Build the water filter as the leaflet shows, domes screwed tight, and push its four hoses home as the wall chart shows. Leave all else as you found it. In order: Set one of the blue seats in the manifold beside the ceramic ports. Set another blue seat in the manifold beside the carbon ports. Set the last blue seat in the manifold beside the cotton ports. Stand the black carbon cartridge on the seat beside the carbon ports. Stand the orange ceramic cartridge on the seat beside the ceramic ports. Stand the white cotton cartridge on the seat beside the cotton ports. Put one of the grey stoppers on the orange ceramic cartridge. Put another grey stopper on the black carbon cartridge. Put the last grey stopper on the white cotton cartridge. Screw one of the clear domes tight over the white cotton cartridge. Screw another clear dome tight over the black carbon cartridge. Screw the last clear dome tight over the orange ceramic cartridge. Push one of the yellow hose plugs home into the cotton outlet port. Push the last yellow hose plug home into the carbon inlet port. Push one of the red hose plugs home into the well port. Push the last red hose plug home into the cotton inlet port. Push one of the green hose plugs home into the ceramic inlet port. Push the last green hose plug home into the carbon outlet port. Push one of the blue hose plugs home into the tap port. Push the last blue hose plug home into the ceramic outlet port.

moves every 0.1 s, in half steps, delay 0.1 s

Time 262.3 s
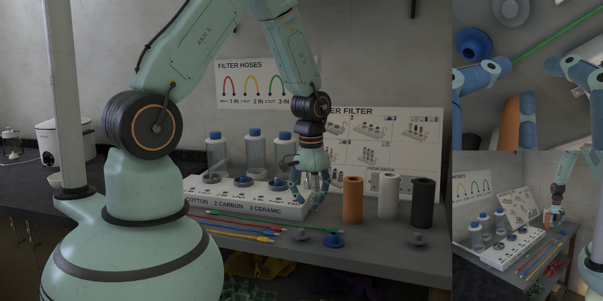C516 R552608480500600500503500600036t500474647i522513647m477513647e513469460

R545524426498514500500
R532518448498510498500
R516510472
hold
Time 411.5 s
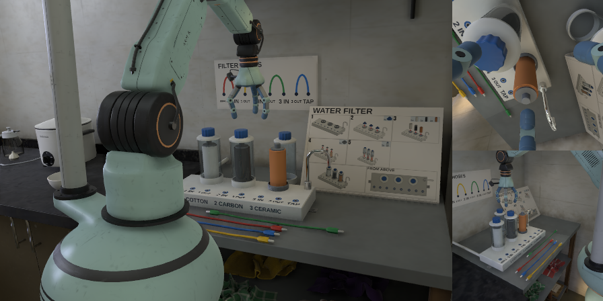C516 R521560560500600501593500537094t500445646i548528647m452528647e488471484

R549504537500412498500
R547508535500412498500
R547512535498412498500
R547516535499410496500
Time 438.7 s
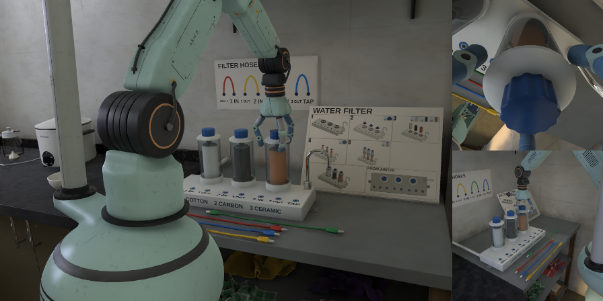C516 R536582537500600502598500481084t500450646i543525646m456525647e496469477

R500500500498394500500
R500500500500394500500
R500500500500394500500
R500500500500394500500
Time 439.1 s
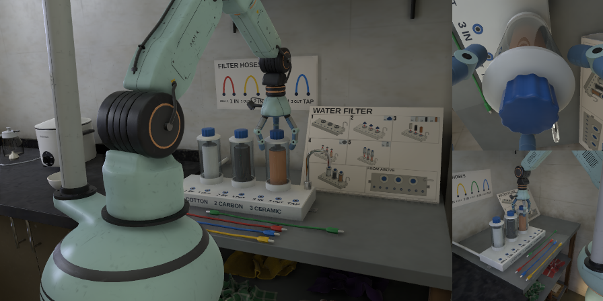C516 R536582537499600501582500557083t500450647i543525646m456525647e496470477

R500500500500394498500
R500500500500392498500
R500500500498392500500
R500500500498394500500
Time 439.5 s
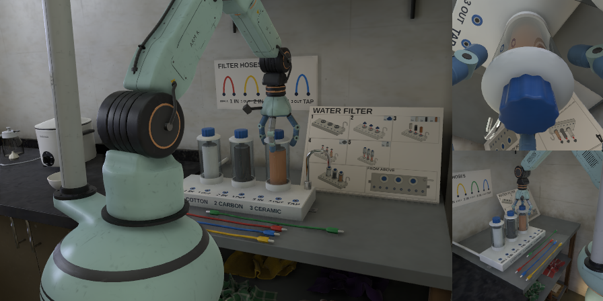C516 R536582537498600500517500599083t500450647i543525646m456525647e497470478

R500500502500394500500
R500500500500394500500
R500500500500394498500
R500500500500394498500
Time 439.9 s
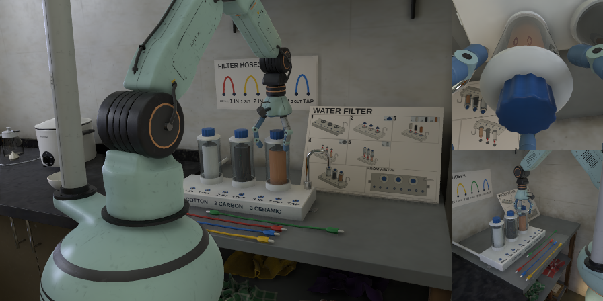C516 R536582537499600499441500581083t500450647i543525646m456525647e497470478

R498500500498396498500
R500500500498410500500
R500500500500430500500
R500500500500460500500
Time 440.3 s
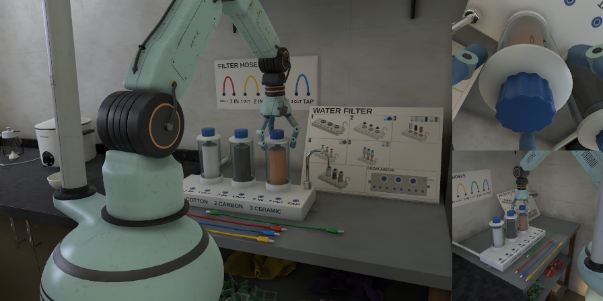C516 R536582537500600498405500532083t500450647i543525646m456525647e496470478

R500500500500486500500
hold
hold
Rt500506500i495497501m505497500
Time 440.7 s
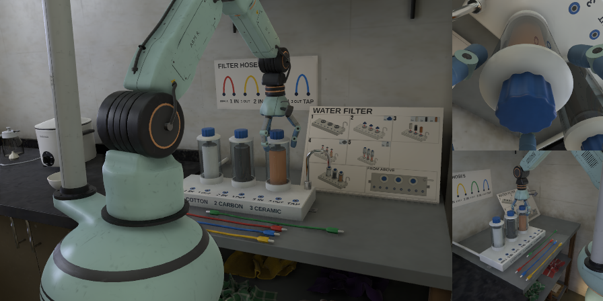C516 R536582537500600498402500521083t500450647i543525646m456525647e496470478

Rt500512500i490494501m510494500
Rt500507500i494496501m506496500
R498500500t500508498i491494498m509495498
Rt500520495i476485492m523486493
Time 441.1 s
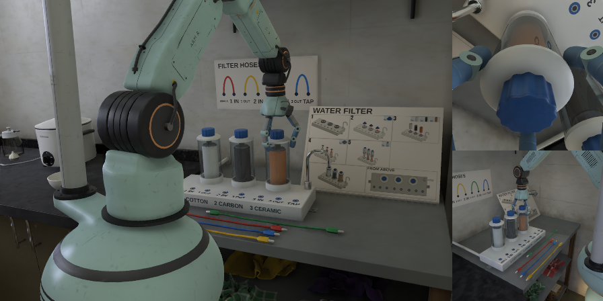C516 R536582537500600498402500521075t500454647i539523647m461523647e496470478

Rt500531489i463478483m536479484
R500500500500504500500t500532489m536480484
R500500500500524500500t500531490
R498498500500550500500
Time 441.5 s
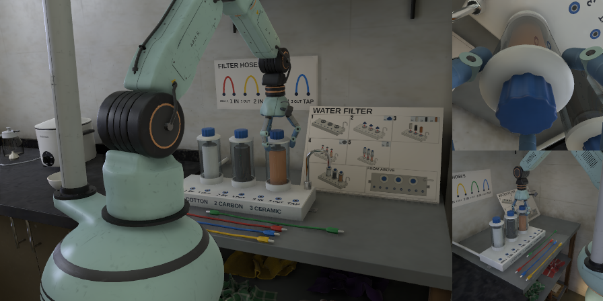C516 R536582537500600498404500528072t500455646i537522646m462522646e496471478

R498498500500576500500m535479485
R498498500500594500500
R498498500502600500500
R498498500502600500500
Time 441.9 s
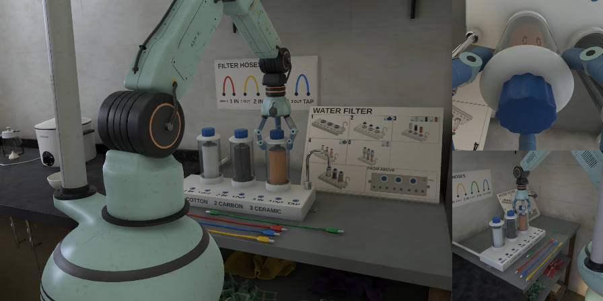C516 R536582537499600499433500575072t500455646i537522646m462522646e497471478

R498498500500600500500
R498498500500602502500
R498498500500602502500i465477484
R498498498500602500500
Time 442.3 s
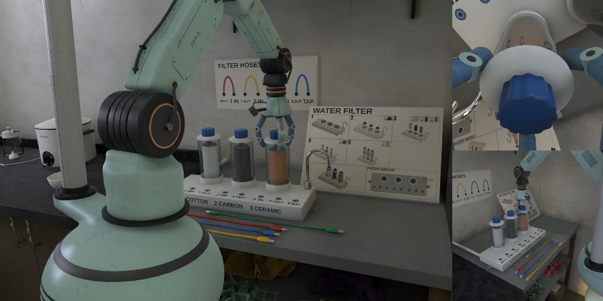C516 R536582537498600499512501599072t500455646i537523646m462522646e497471478

R498498500502600500500
R498498500502602500500
R498498500500602500500
R496498499500602500500
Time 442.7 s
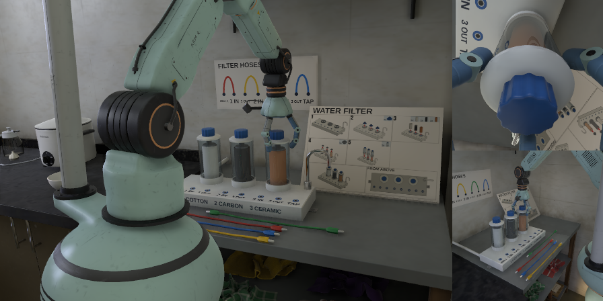C516 R536582537499600501571500571072t500456646i537523646m462522646e497470478

R496498499502600500500
R498498500502600500500i465476484
R498498500502600502500
R498498500502602502500
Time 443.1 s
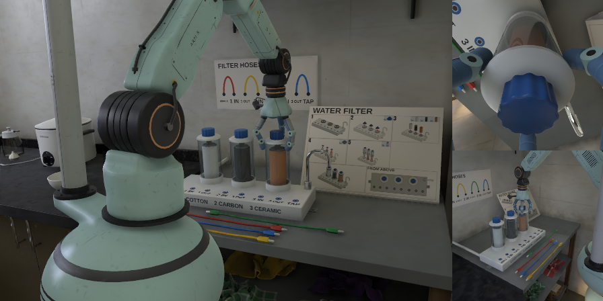C516 R536582537500600501600500503072t500456646i538523646m462523646e496470477

R498498500502602500500
R496498499500598500500
R496498499500586500500
R498498500502572500500
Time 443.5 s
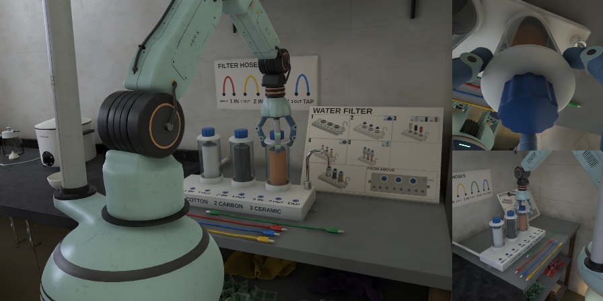C516 R536583537501600501576500435072t500456646i538522646m463523646e496470477

R498498500502556500500
R498498502502548500500
R498498502502546500500i463478483m532477485
R500498502502544500500
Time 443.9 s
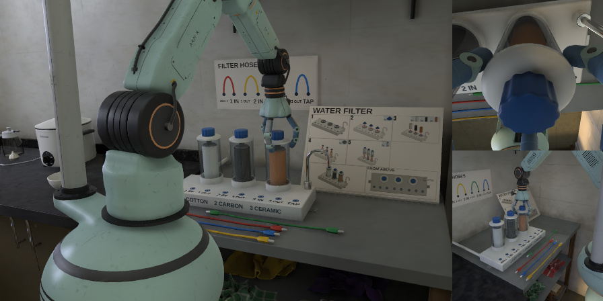C516 R536583537501600501543500410072t500456646i540521646m465524646e496470477

R500498502500544500500m530475486
R500498502500540500500
R502498500502528500500i459483483m526471486
Rt500529491i456487483m523468486
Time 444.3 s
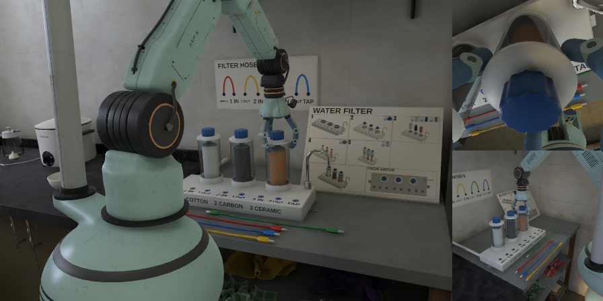C516 R535583537501600500516500401072t500456646i544515646m470528645e496470478

Ri455489483m521466486
Ri454490483m521465486
Rt500523494i463488488m519473490
R502496502t500508499i487497499m507492499
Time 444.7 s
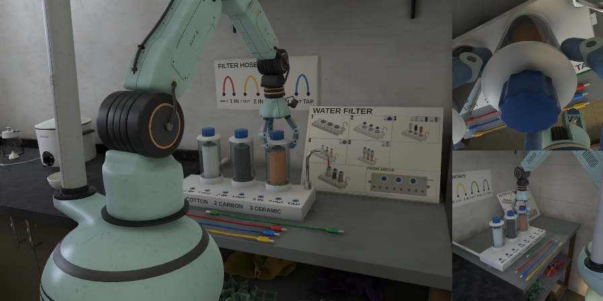C516 R535583537501600500517500401072t500456646i544515646m469528645e496470478

Rt500499500i501500500m499501500
Rt500497500i503502500m497501500
R502498500t500495500i504502500m496501500
Rt500493500i504507500m490501500
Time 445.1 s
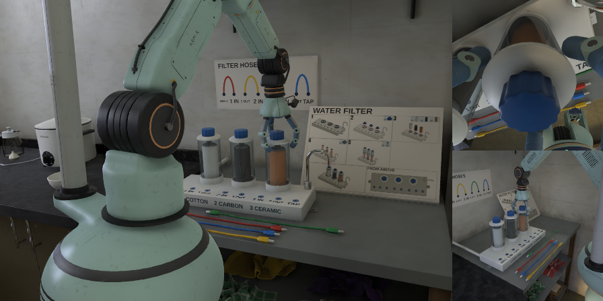C516 R536582537501600501514501401079t500452646i547517646m466531646e496470477

Rt500496500i499507500m489501500
Ri497506500m491496500
Ri497504500
Rm499496500
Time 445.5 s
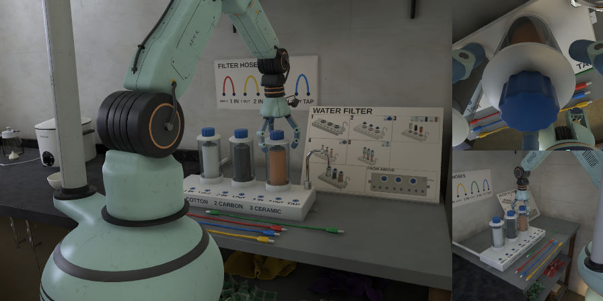C516 R536582537501600501513501401088t500448646i546524646m456528646e496470477

Ri499501500
R500498500
R500494500
R500476500
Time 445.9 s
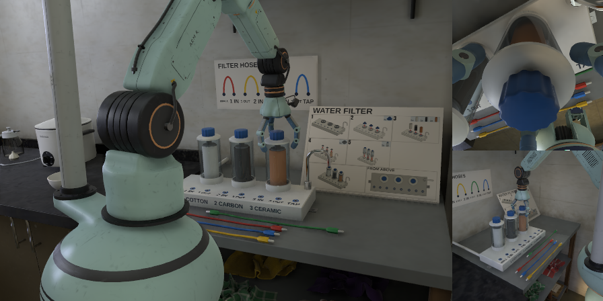C516 R536582537501600501513501401087t500448646i545525646m456527646e496469477

R500454500
R500434500
R500426500
R500434500
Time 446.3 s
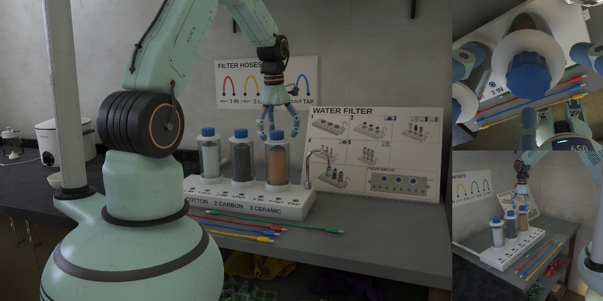C516 R536571537502600501513501401087t500448646i545525646m456527646e494466474

R500448500
R500472500
R500490500
hold
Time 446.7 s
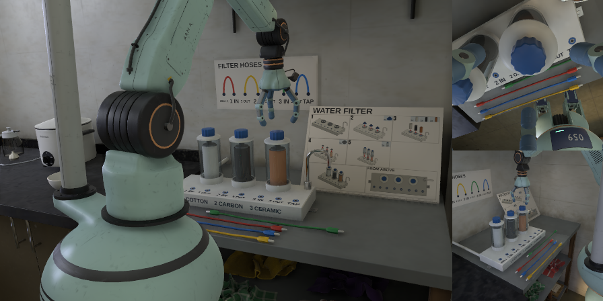C516 R536562537501600501513501401087t500448646i545525646m456527646e491463471

hold
B499500500
B492497500
B480493500
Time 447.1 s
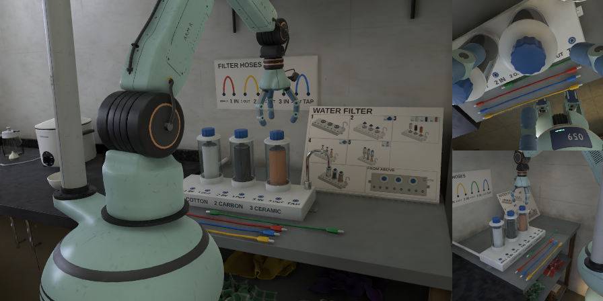C516 R535562537501600500513500401087t500448646i545525646m456527646e491463470

B466488500
B454484500
B447482501
B444481501
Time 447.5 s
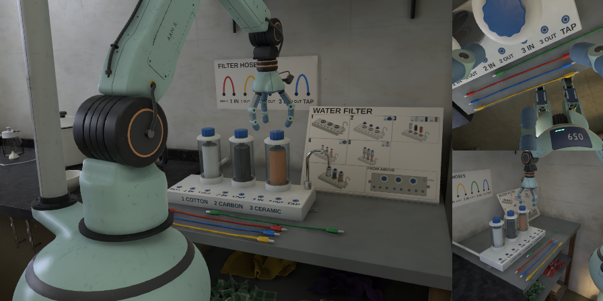C516 R526562519501600501513500401087t500448646i545525646m456527646e482463453

B446482500
B452484500
B462487500
B476492500
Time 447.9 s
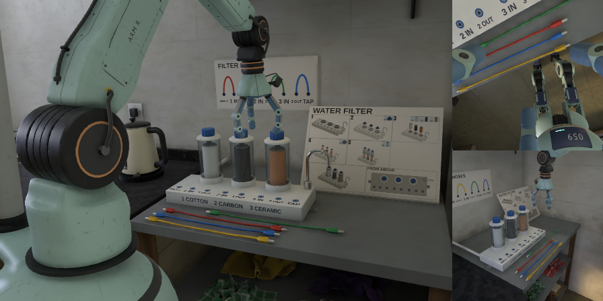C516 R516561499502600501513501401087t500448646i545525646m456527646e472463433

B490497500
hold
hold
hold
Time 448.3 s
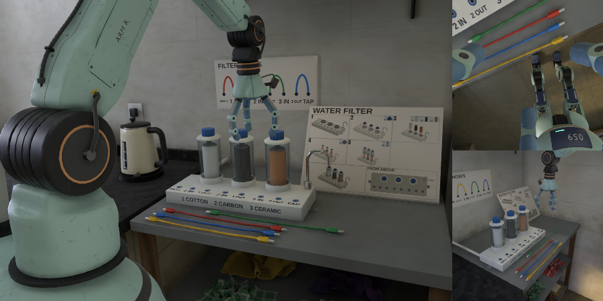C516 R515562498501600501513500401087t500448646i545525646m456527646e471463431

hold
hold
hold
hold
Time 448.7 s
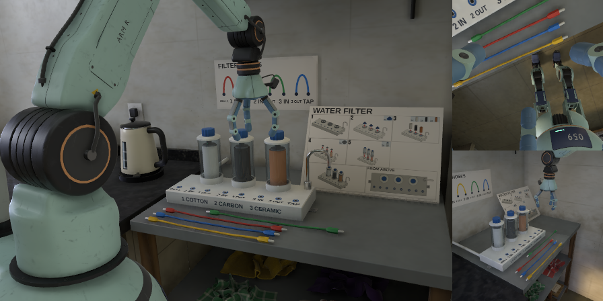C516 R515562497501600501513501401087t500448646i545525646m456527646e471463431

R479514503501496504500t500511500i490495500m509494500
R457530506503490507500t500512500i489494500m510493500
R438546509506480511500t500512500i489494500m510493500
R426556512510474516500t500511500i490494500m510494500
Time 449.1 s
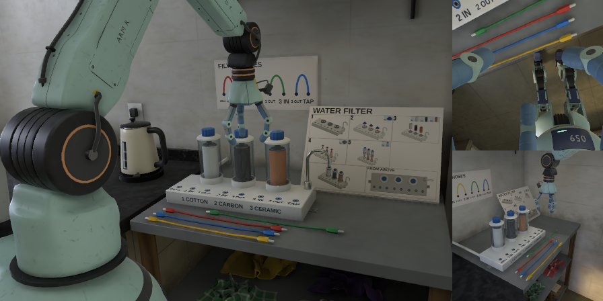C516 R509566498498600502518503402068t500458646i537521646m463522646e470463431

R420564511513470520500t500511500i490494500m510494500
R420566511517468521500t500511500i490494500m510494500
R422566511519466521500t500511500i490494500m510494500
R422568511521462523500t500504500i496498500m504498500
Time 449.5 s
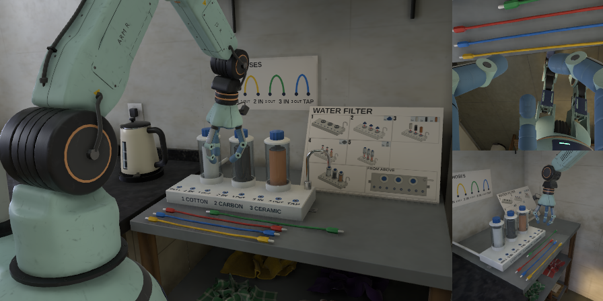C516 R489582501480597511542519411039t500473646i524514647m476514646e469465435

R424568511525462522500t500507498i490494496m509495497
R424568511527464520500t500504500i496498500m503498500
R426564510527466520500t500503501m503498501
R428564510528468518500t500502499i496498499m504498499
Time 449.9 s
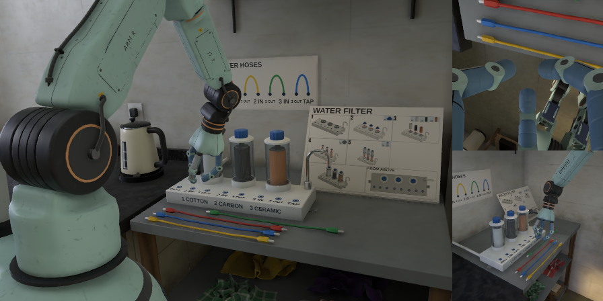C516 R473594503463591519558539428026t500479646i518510645m481511645e471470440

R426568510528470516500t500514494i482490491m518490491
R424570511528472516500t500500501i501500501m500500501
R424570511526476514500i505503503
R428566510525478512500
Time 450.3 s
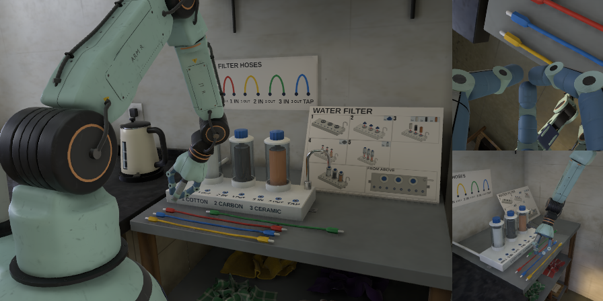C516 R455610506447580528566560454017t500482646i514508645m486508645e473483452

R442554510519484509500t500497501
R458540508513490506500
R479522503
hold
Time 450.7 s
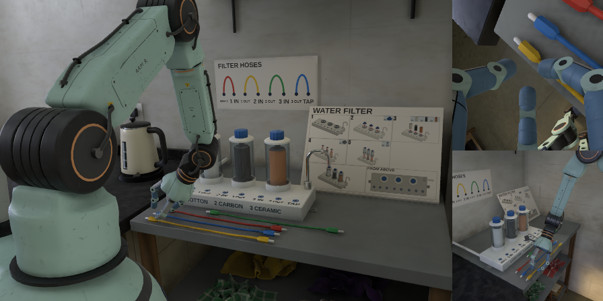C516 R445619507441575530566566466025t500479647i518510647m482510647e472491459

hold
hold
R488504516
R476508529
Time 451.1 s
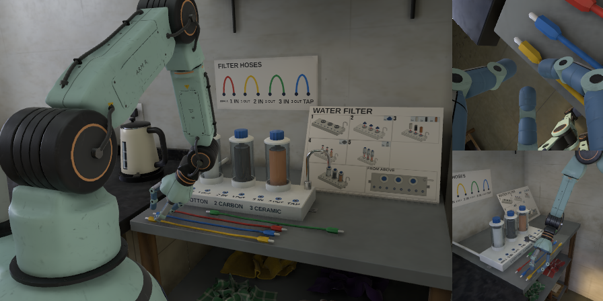C516 R444619509441574531566567466025t500479647i518510647m482510647e471492459

R476518525500498500500
R484526514
R491528505
R495526503
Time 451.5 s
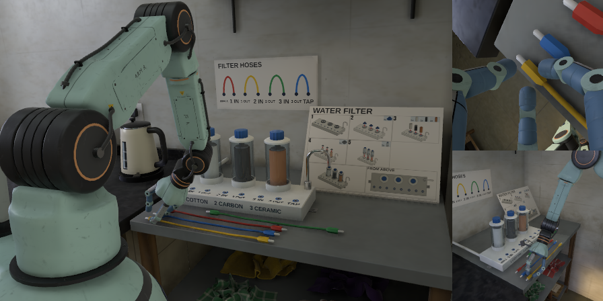C516 R440623512440574530566567466025t500479647i518510647m482510647e469495462

R498516502
hold
Ri502504501m499504501
Rm499505501
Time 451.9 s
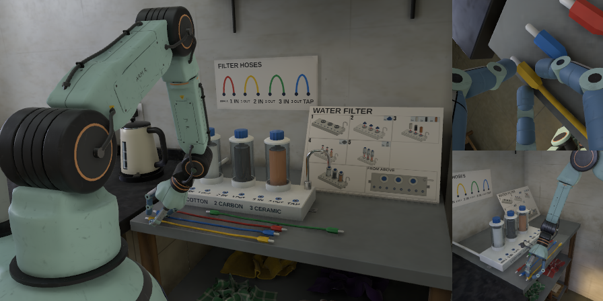C516 R440625512441574531566567466023t500479647i517507646m483507646e469498463

Rt500506500i497501501m504501501
hold
Rt500506500i497500501
Rt500506500i496500501m505500501
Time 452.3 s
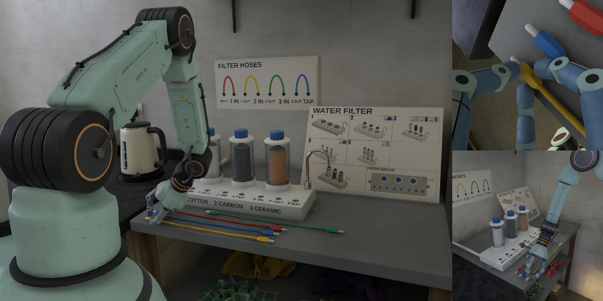C516 R440625512441575531567567466016t500484647i515506646m485506646e469498463

R496506499t500506500i496500501
Rt500503499i496501499m504500499
Rt500507497i490498496m509498496
Rm509497496
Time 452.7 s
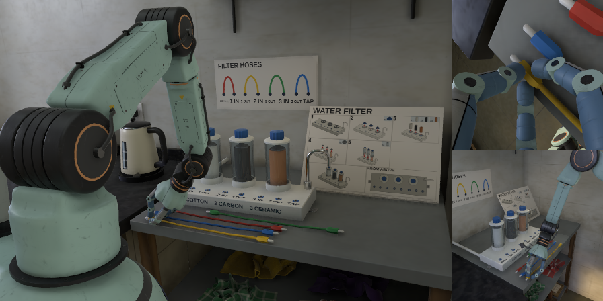C516 R440626513441574531566567466010t500489647i514505646m488505646e469498463

R498502500t500507497
R500486500496500497500
R502468502495498491500
R509458509489496478500i492498497m507498497
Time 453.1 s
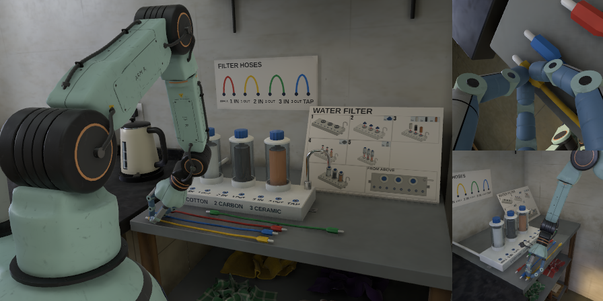C516 R440624513442576529568565465003t500494645i511504646m490503646e468497463

R518464515483496465500t500503498m508498496
R521470519483496461500i491497495m509497495
R519476521484496459500t500504498i490496495m511496495
R518480519486496460500t500504498i489496495
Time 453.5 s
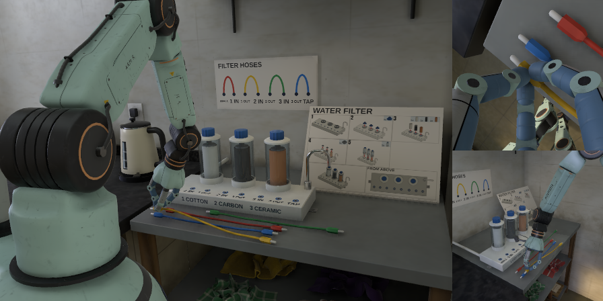C516 R445616516465592517584539462003t500494644i511504646m490503646e459485459

R516482518488494460500
R514486516489494462500m511496494
R514488516492494460500
R516488514492490454500
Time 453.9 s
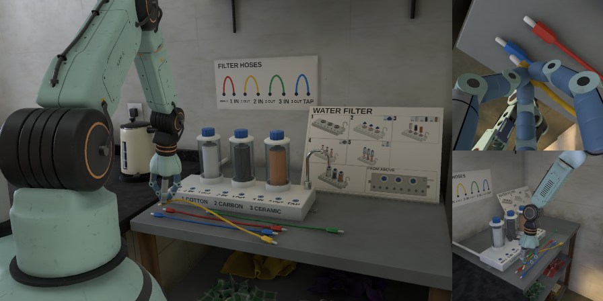C516 R449613519492599509593511464002t500494644i510503646m490503646e451483459

R516488514491488450500
R518490517492482444500m511497494
R520490517495476439500
R522490517495470437500
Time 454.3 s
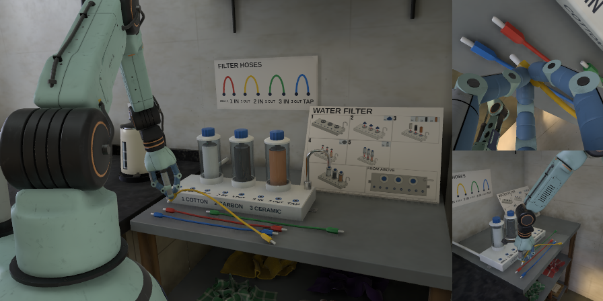C516 R455611522529595506593473476002t500494644i511504646m490503646e440486462

R523490520493464434500
R525492520491456434500
R527494520489448434500
R529494520487440437500
